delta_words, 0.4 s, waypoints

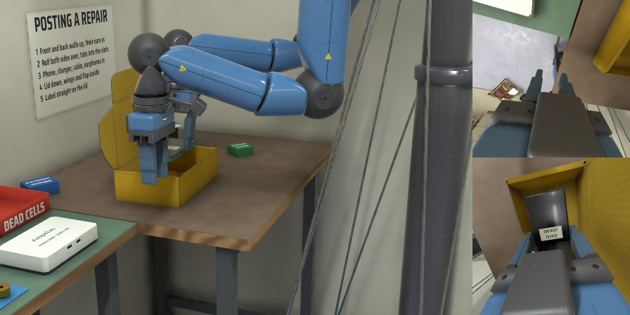R -151 387 1367, -8 96 -26, -95 0 32, 72. L -154 371 1104, 0 100 0, 32 0 95, 35. Base. Camera 492, 0 29 96, 100 0 0

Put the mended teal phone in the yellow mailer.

R down 25 away 2 tipaway 0 close 6 L right 1 up 1 away 1 B500500500
